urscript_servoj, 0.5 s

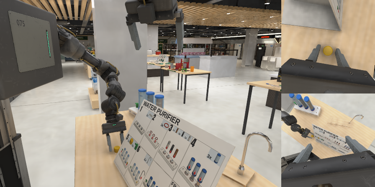R joints 105 33 -68 106 -84 14 -75, 531 -119 487, 21 46 -86, 91 -42 0, 110. L joints 46 42 -92 115 -34 -34 -117, 368 124 18, 18 -47 -87, -93 -36 0, 49. Torso joints 845. Base. Camera 487 -605 480, -1 97 -26, 100 0 0
servoj([1.8243, 0.5830, -1.1932, 1.8583, -1.4718, 0.2448, -1.3086]) # right
rq_move(0) # right
servoj([0.8004, 0.7399, -1.6114, 2.0034, -0.5952, -0.6001, -2.0439]) # left
rq_move(141) # left
set_torso([0.845])
set_base([0.000, 0.000, 0.0000])

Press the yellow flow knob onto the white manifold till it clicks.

servoj([0.8007, 0.7391, -1.6114, 2.0020, -0.5957, -0.5993, -2.0440]) # left
rq_move(224) # left
set_base([0.000, 0.000, -0.0001])
